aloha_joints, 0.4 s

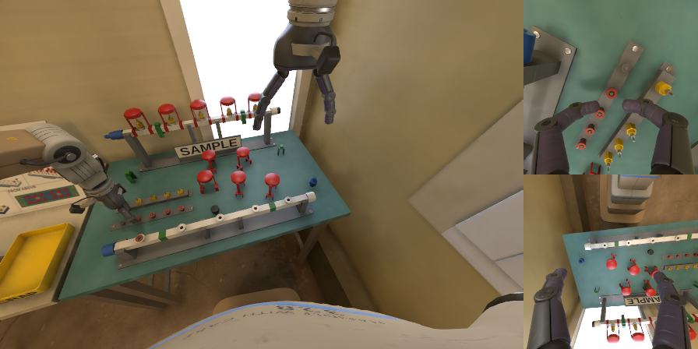R joints 144 -2 -120 71 -84 59 61, 392 -118 398, 0 0 -100, 0 100 0, 126, tips 0 -74 146, 0 74 147. L joints 96 37 -124 73 -62 13 -14, 448 383 49, -1 0 -100, 79 61 -1, 29, tips 0 23 130, 0 -23 131. Torso joints 541. Base. Camera 97 -10 588, 65 -10 -75, -15 -99 0
[1.679, 0.653, -2.162, 1.282, -1.077, 0.220, -0.249, 0.23, 0.000, 0.023, 0.130, 0.000, -0.023, 0.131, 2.505, -0.031, -2.100, 1.240, -1.471, 1.030, 1.061, 1.00, 0.000, -0.074, 0.146, 0.000, 0.074, 0.147, 0.541, 0.000, 0.000, 0.000]

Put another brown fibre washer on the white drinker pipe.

[1.667, 0.656, -2.162, 1.285, -1.066, 0.207, -0.247, 0.24, 0.000, 0.024, 0.130, 0.000, -0.023, 0.130, 2.504, -0.032, -2.101, 1.239, -1.470, 1.031, 1.060, 1.00, 0.000, -0.074, 0.146, 0.000, 0.074, 0.147, 0.541, 0.000, 0.000, 0.000]
